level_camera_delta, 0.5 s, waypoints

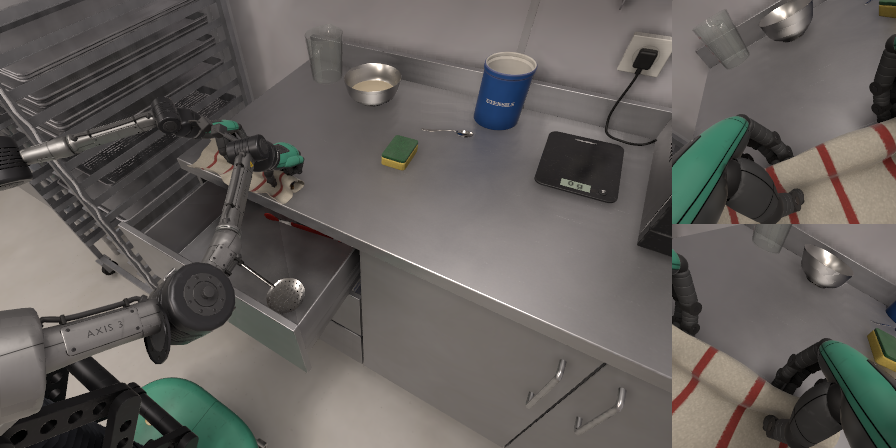R -180 625 718, -14 97 18, 58 -7 82, 26, tips 16 19 124, 24 60 125, 6 61 125, -9 40 62, -21 39 56. L -293 624 800, 22 97 -6, -55 8 -83, 22, tips 16 -22 124, 24 -58 126, 7 -59 125, -10 -40 64, -21 -40 57. Base. Camera 885, -5 75 66, 100 7 0

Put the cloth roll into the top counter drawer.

R495466490496498503475t500508499i499495499m500494498r499501496l500501497 L492465488497500502478t501485497i498509498m499507498r500500495l500500497 B500500500
